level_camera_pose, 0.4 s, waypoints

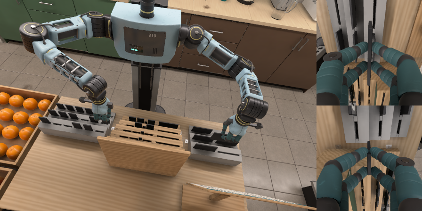R -192 749 443, 0 100 0, 14 0 99, 0, tips 19 -9 131, 19 8 131, -19 8 131, -19 -8 131. L 377 699 345, -1 100 -1, -13 -1 -99, 0, tips 19 9 130, 19 -8 131, -19 -8 131, -19 9 131. Base. Camera 1754, 7 82 57, 100 -9 0
R452687361500600500514500599000t500500500i500500500m500500500r500500500 L594675336499600499487499401000t500500500i500500500m500500500r500500500 B500500500

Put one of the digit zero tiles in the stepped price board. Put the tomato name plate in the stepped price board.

R475690368500600500513500599000t500512494i500481490m500482490r500518490 L555683352495600501486500401000t500489495i500517491m500518491r500482490
